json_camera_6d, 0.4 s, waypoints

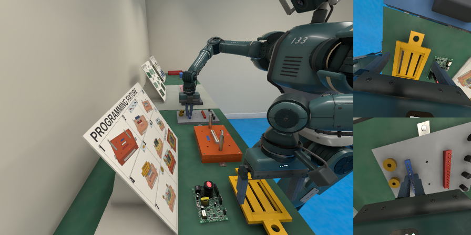R 71 -23 964, 2 91 40, 100 -4 2, 12. L 208 181 388, 2 92 40, -100 4 -5, 110. Base. Camera 400, -2 -91 -41
{"right": {"position": [0.071, -0.023, 0.964], "rotation": [-0.036, -0.404, 0.914, 0.999, -0.035, 0.024], "gripper": 0.012}, "left": {"position": [0.208, 0.181, 0.388], "rotation": [0.058, 0.400, -0.915, -0.998, 0.042, -0.045], "gripper": 0.110}, "base": [0.000, 0.000, 0.000]}

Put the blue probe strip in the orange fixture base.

{"right": {"position": [0.071, -0.029, 0.961], "rotation": [-0.036, -0.404, 0.914, 0.999, -0.035, 0.024], "gripper": 0.000}, "left": {"position": [0.208, 0.181, 0.388], "rotation": [0.058, 0.400, -0.915, -0.998, 0.042, -0.045], "gripper": 0.110}, "base": [0.000, 0.000, 0.000]}
